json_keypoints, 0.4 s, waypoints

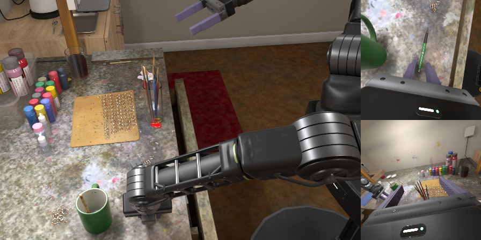R 484 -442 336, 90 27 -34, 26 -96 -6, 110. L 640 21 16, -1 -38 -93, -100 1 0, 29. Camera 612 540 783, -8 -76 -65, -99 11 -1
{"right": {"points": [375.7, -473.8, 376.9, 467.2, -379.3, 340.7, 501.0, -504.5, 332.2]}, "left": {"points": [640.7, 66.9, 126.7, 615.4, 21.6, 15.8, 664.7, 21.3, 15.6]}}

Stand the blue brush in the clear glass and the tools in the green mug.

{"right": {"points": [376.2, -473.9, 376.6, 467.7, -379.4, 340.4, 501.5, -504.6, 332.1]}, "left": {"points": [641.0, 66.5, 124.9, 629.9, 20.8, 14.0, 650.4, 20.7, 13.9]}}
